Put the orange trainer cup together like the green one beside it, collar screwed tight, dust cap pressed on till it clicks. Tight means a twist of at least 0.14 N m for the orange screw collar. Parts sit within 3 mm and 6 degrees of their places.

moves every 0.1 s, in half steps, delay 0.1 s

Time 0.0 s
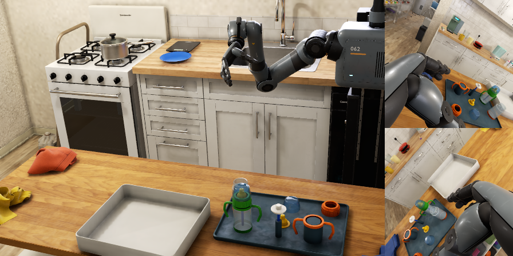C526 R531654694547540421413538467096t517487622i529606624m506607625r482607621e566699783 L664675629408538503503499600096t517513622i529394624m506393625r482393621e769705698

hold
B502500496
B508500486
B515500472
R496502498 L495502496 B522499457
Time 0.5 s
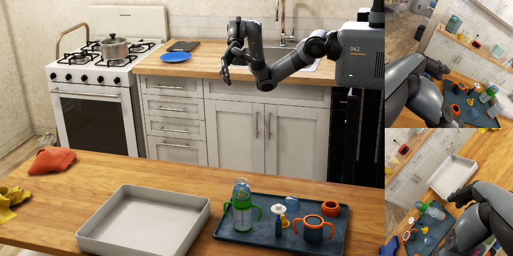C526 R530653696545540420413538469096t517487622i529606624m506607625r482607621e566699783 L660675628408538505505500600096t517513622i529394624m506393625r482393621e768705696

B529499446
B535498437
L496500500 B538498431
R497502501 B540497426
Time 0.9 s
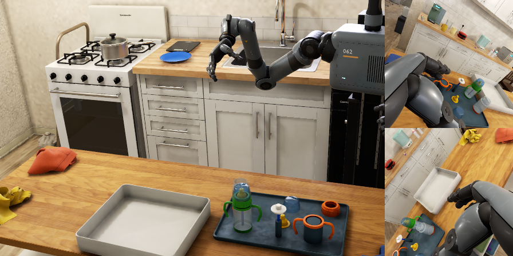C526 R516654709531540414409538484096t517487622i529606624m506607625r482607621e566699789 L633675620410538520522499598096t517513622i529394624m506393625r482393621e753705672

L497500501 B542497424
B542497425
B539497430
B536497436
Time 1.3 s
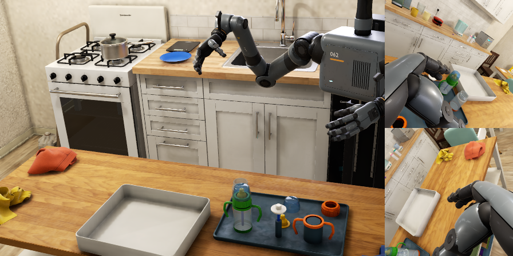C526 R501654731511540409408538505096t517487622i529606624m506607625r482607621e569700797 L595675618417538540543499590096t517513622i529394624m506393625r482393621e724705641

R502498501 B531498445
B525499457
L504498500 B518499469
R504498500 B511499481
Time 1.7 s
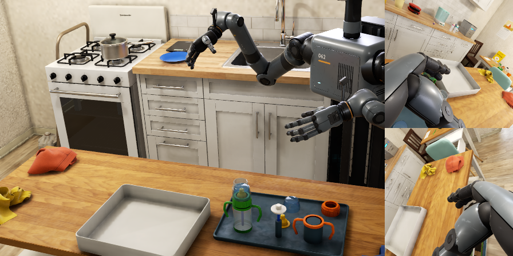C526 R493654747497540408410538519096t517487622i529606623m506607625r482607621e571699802 L569675621424539553557499582096t517513622i529394624m506393625r482393621e697705622

L506498501
R505498498 L506498501
hold
R500498500
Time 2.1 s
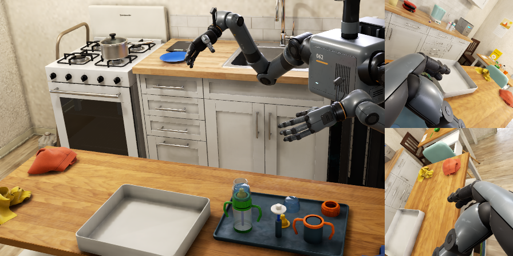C526 R493654749495540408410538521096t517487622i529606623m506607625r482607621e572699803 L567675621425539554559499581096t517513622i529394624m506393625r482393621e692705619

hold
hold
hold
hold
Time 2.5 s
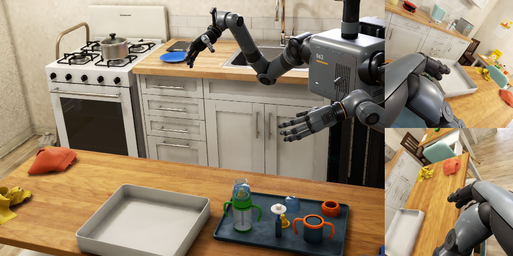C526 R493654749495540408410538521096t517487622i529606623m506607625r482607621e571699803 L566675621425539554558499581096t517513622i529394624m506393625r482393621e692705619

hold
hold
hold
Lm500509501r500504501
Lm500534493r502523500
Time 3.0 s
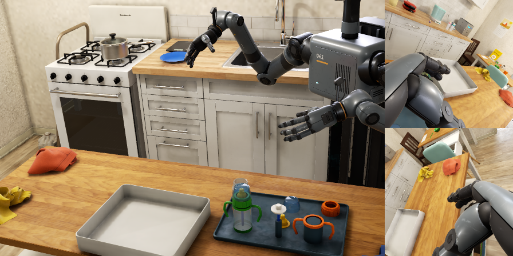C526 R493654749495540408410538521096t517487622i529606623m506607625r482607621e571699803 L566675621425539554559499581096t517513622i529394624m506393625r482393621e692705619

Lm500555472r505557482
Li500501500m500548458r504558456
Lm500525464r502536452
hold
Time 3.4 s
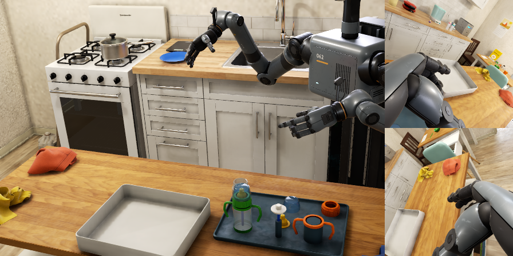C526 R493654749495540408410538522096t517487622i529606623m506607625r482607621e571699803 L566675621425538554559499581075t517513622i529395624m506449598r487450601e692705619

Lm500502493r500502489
Lm500501494r500500494
R501504492 L503504493499498497500t500496501i499507501m500500496
R506516466498494504500 L507516473498488488500r500499497
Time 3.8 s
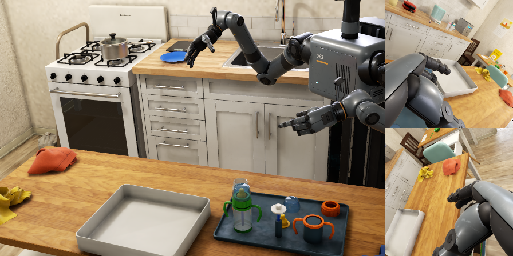C526 R493654749495540408410538521096t517487622i529606623m506607625r482607621e571699803 L566675621425538554559499581071t517513622i529395624m506456577r487460570e692705619

R509530439499490506500 L512530453498478480500
R511540420499488508500 L514536443498474475500t500496501
R514546408499486508500 L515538439498474475500
R513548403498486510500 L514538438497472472500e496484479
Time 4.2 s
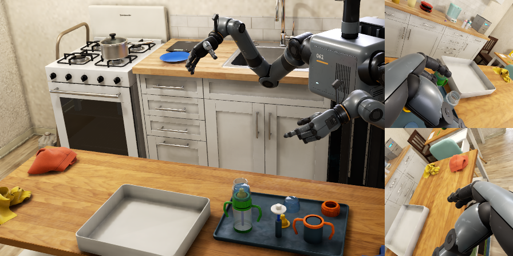C526 R495660737499539408407534516096t517487622i529606623m506607625r482607621e573703801 L569681612424549544547494588063t517508623i528402625m506456575r487459567e694702617

R513548405498486510500 L513538440497472472500e491484476
R513546405498486510500 L513538440497472472500e488480473
R514546406499484508500 L513538440497474472500e488478473
R514546406499486508500 L514538438497474472500e483478473
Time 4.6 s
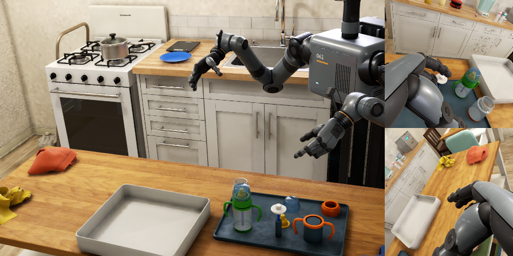C526 R497670717506539408404528505096t517487622i529606623m506607625r482607621e575708796 L572690599428564528526488596060t517506624i528402625m506456575r487459567e692698612

R513548405498486510500 L514538438496472474500e481480472
R513548403498486510500 L515538441496472474500e477480473
R513548405498486510500 L513538440497474472500e473480471
R513548405498486510500 L511538439497474472500e468480473
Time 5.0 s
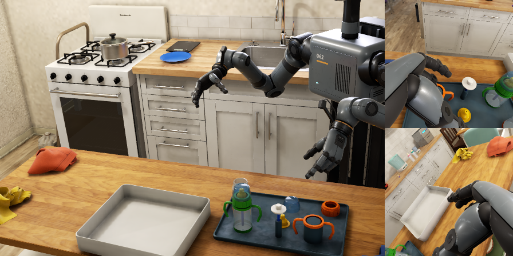C526 R501681696514539409402521494096t517487622i529606623m506607625r482607621e574711791 L575699585438577513504487599060t517506624i528402625m506456575r487459567e688694606

R513548405499486508500 L511538439497472472500e465484474
R513546405499486508500 L513540440495472472500e467474470
R513546405499486508500 L510540441496474474500e469458465
R513546403498486510500 L510538441496474474500e468448462
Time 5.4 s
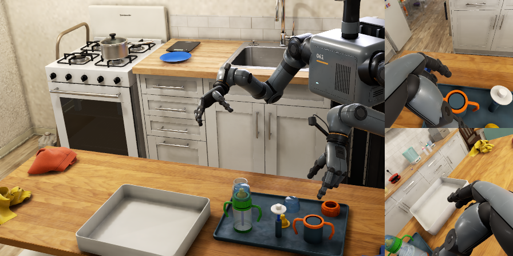C526 R504692675521539411402514483096t517487622i529606623m506607625r482607621e571715782 L578708571454589500482491598060t517506624i528402625m506456575r487459567e681690600

R512542416499488508500 L511532448497476477500e468454469
R507524453500492504500 L506516470e479474484
R501506487
L501498503500500500500
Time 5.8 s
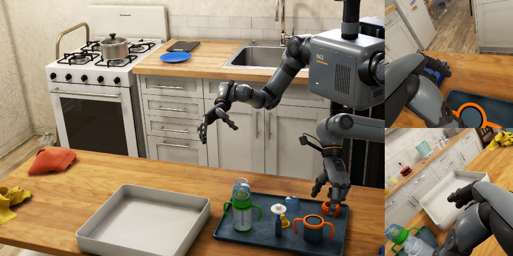C526 R506700658527540413404509475096t517487622i529606623m506607625r482607621e568717773 L580715560468595492466497594060t517506624i528402625m506456575r487459567e676681594

hold
L499500502
hold
R500502500 Lt500499500i500503501
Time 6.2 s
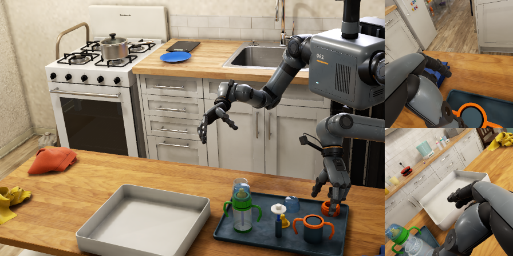C526 R506700659527540413404509475096t517487622i529606623m506607625r482607621e568717773 L580714561469595492466497594060t517506624i528402625m506456575r487459567e676681594

R505514474498496504500 L494518508t500495500i500507501e497494497
R509532434499490508500 L488544519e492490494
R509544408499488508500 L483562519t500496500i500503500e490490493
R512548403499486508500 L481568514t500496500i500503500e485506500
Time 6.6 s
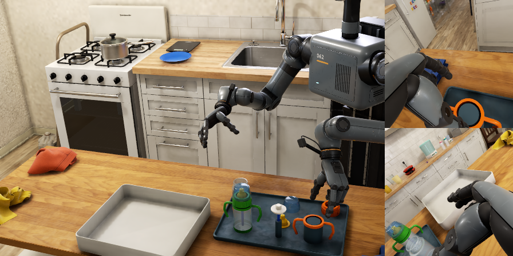C526 R507703653529541413404506471096t517487622i529606623m506607625r482607621e567717769 L579719563468595492466497594053t517502624i528408626m506456575r487459567e675680594

R512542416499488508500 L485558509t500496500
R511532435499490506500 L491544507t500496500i500503500
R508518462500494504500 L495526502t500496500i500502500
R505506485 Lt500496500i500503500
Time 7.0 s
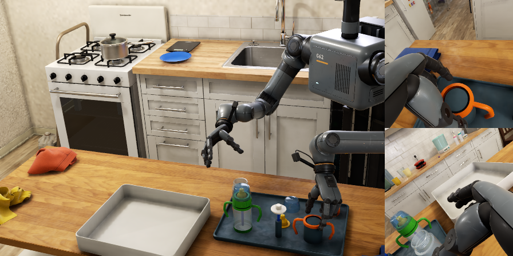C526 R509713634535542416407501462096t517487622i529606623m506607625r482607621e563717757 L576731565469595492466497594047t517497624i527411625m506456575r487459567e672682594

hold
R499500502 Lt500497500i500503500
Lt500497500i500503500
Li500503500
Lt500498500i500503500
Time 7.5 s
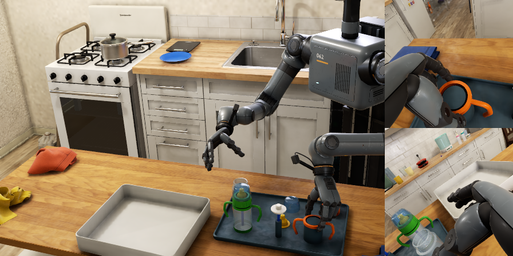C526 R510714633535542416408500462096t517487622i529606623m506607625r482607621e563717756 L575733565468595492466496594039t517492624i527416625m506456575r487459567e672683594

Li500504500
Lt499501500i500501500
Lt500496500i500504500m500500498r500500498
Lt500490500i499508499m500500497r500500497
Lt500489500i499510499m500500497r500500497
Lt501488499i499511498m500500497r500500497
Li499511499m500500497r500500497
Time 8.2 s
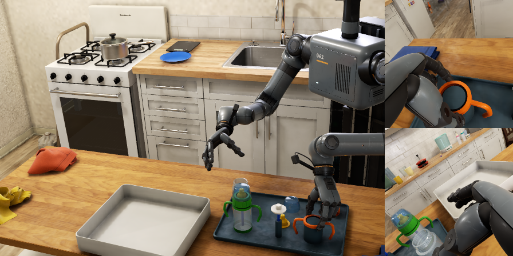C526 R510714633535542416408500462096t517487622i529606623m506607625r482607621e563717756 L575733565468595492466496594037t516490624i527419625m506456572r487459564e672683594

Lt502488499m500500497r500500497
Lm500500497r500500497
hold
Li499512499m500500497r500499497
L499482502500502500500
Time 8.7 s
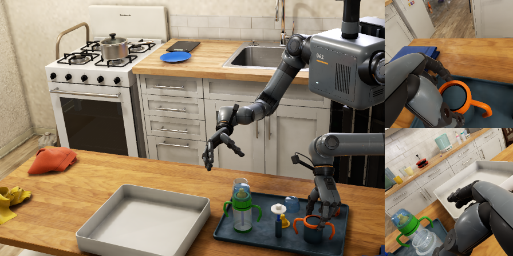C526 R510714633535542416408500462096t517487622i529606623m506607625r482607621e563717756 L575733565468595492466496594036t516490624i527418625m506456568r487459560e672683594

L500456500m500500497r500499498
L500428500500508500500
L500408500500516500500
L497396501500520500500e514460488
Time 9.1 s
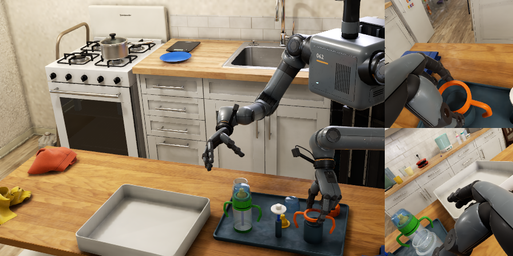C526 R510714633535542416408500462096t517487622i529606623m506607625r482607621e563717756 L575724565468595493468497595036t516490624i527418625m506456565r487458557e672679593

L495392502500522500500
L481402514500524500500
L461414531500526500500
L438442547500528500500
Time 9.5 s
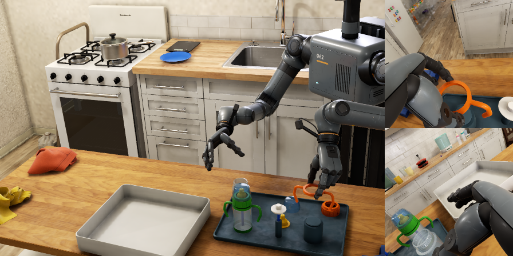C526 R510713633535542416408500462096t517487622i529606623m506607625r482607621e563717756 L574702566467595498484497599036t516490624i527418625m506456564r487458557e674670590

L424470559500528500500
L416490564500526500500e426522499
L415498566502524501500e422524503
L416500568502522501500t503489500m500499499r500499499e420522509
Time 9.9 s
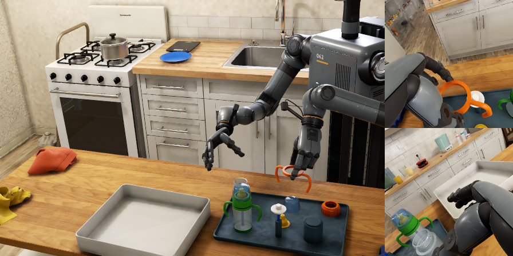C526 R510714633535542416408500462096t517487622i529606623m506607625r482607621e563717756 L558694578468595504504497600036t516490624i527418625m506456564r487458557e661671589

L417500566499522502500
L416500568499522502500
L416500568500522500500
L418508565500524500500
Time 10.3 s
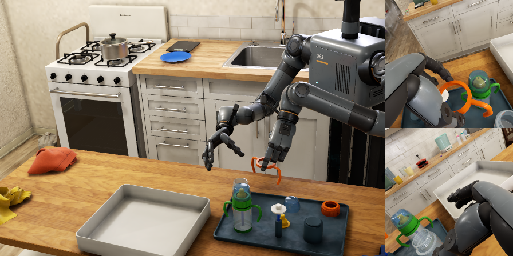C526 R510714633535542416408500462096t517487622i529606623m506607625r482607621e563717756 L540694593469595510521497598037t517490624i527418625m506455563r486457556e644674591

L422520560501526503500e441514525
L444550543501526503500e469528521
L473582523500524500500e501536513
L493592506500518500500e518538508
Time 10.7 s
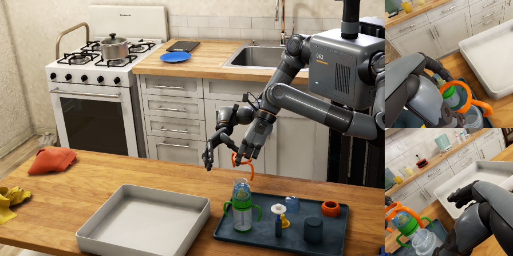C526 R510714633535542416408500462096t517487622i529606623m506607625r482607621e563717756 L524699606472595515539497592037t518490624i527418625m506455563r486457556e631676596

L500582500501514503500
L501552498501508503500
L503520499
hold
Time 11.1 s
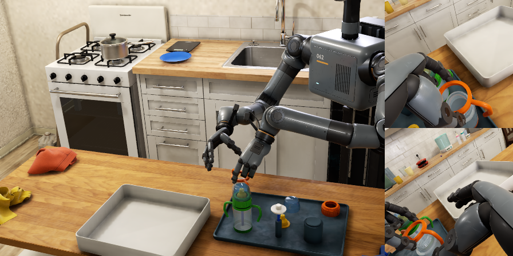C526 R510714632535542416408500462096t517487622i529606623m506607625r482607621e563717756 L523715607473595518549497587037t518490624i527418625m506455563r486457556e635683597

hold
hold
hold
hold
hold
